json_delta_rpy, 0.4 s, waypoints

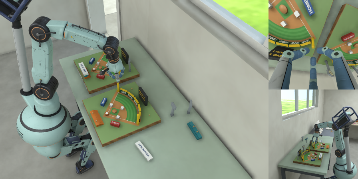R 323 -233 153, 10 4 -99, 44 89 8, 25, tips 0 -21 147, 18 10 146, -18 11 146. Base. Camera -220 -1094 1154, 41 53 -74, 78 -62 -1

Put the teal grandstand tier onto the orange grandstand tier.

{"arm": {"position": {"x": 0.0, "y": -0.1, "z": -0.2}, "thumb": {"thumb_x": 0.0, "thumb_y": -0.6, "thumb_z": 0.1}, "index": {"index_x": 0.2, "index_y": 0.0, "index_z": 0.0}, "middle": {"middle_x": -0.1, "middle_y": 0.1, "middle_z": 0.0}}, "base": {"forward": -2.9, "left": -13.3, "turn_left": 0.0}}
